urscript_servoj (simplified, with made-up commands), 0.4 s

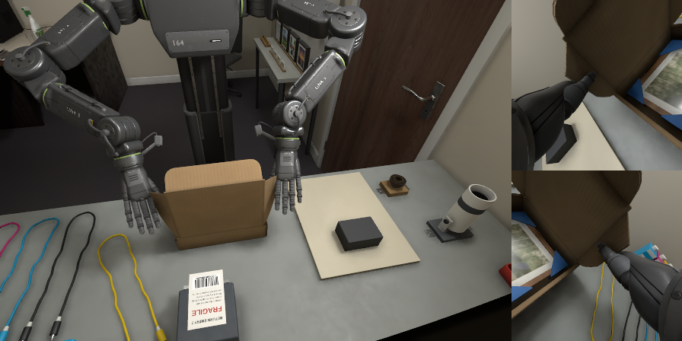R joints 60 47 -84 97 39 -52 53, 555 -174 130, -3 0 -100, 98 21 -3, 22, tips 48 87 62, 22 118 84, 4 124 91, -14 122 81, -34 103 71. L joints 81 43 -113 96 43 -41 68, 560 166 131, -4 0 -100, -97 23 3, 26, tips 48 -87 62, 22 -121 81, 3 -129 85, -15 -122 82, -34 -103 72. Torso joints 880. Base. Camera 1018 5 650, -72 15 -68, 20 98 0
right: servoj([1.0484, 0.8135, -1.4676, 1.7000, 0.6891, -0.9030, 0.9259])
right: rq_move(186)
right: set_thumb([0.048, 0.087, 0.062])
right: set_index([0.022, 0.118, 0.084])
right: set_middle([0.004, 0.124, 0.091])
right: set_ring([-0.014, 0.122, 0.081])
right: set_little([-0.034, 0.103, 0.071])
left: servoj([1.4212, 0.7502, -1.9724, 1.6760, 0.7510, -0.7139, 1.1787])
left: rq_move(173)
left: set_thumb([0.048, -0.087, 0.062])
left: set_index([0.022, -0.121, 0.081])
left: set_middle([0.003, -0.129, 0.085])
left: set_ring([-0.015, -0.122, 0.082])
left: set_little([-0.034, -0.103, 0.072])
set_torso([0.880])
set_base([0.000, 0.000, 0.0000])

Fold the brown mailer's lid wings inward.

right: servoj([1.0248, 0.7458, -1.4597, 1.7662, 0.5314, -1.1394, 1.2539])
right: rq_move(181)
right: set_thumb([0.045, 0.088, 0.062])
right: set_index([0.024, 0.122, 0.080])
right: set_middle([0.004, 0.129, 0.085])
right: set_ring([-0.015, 0.123, 0.081])
right: set_little([-0.034, 0.103, 0.072])
left: servoj([1.3799, 0.6960, -1.9254, 1.7495, 0.6262, -0.9750, 1.4978])
left: rq_move(182)
left: set_thumb([0.042, -0.089, 0.062])
left: set_index([0.023, -0.119, 0.082])
left: set_middle([0.003, -0.130, 0.086])
left: set_ring([-0.015, -0.121, 0.081])
set_base([0.000, 0.000, 0.0002])
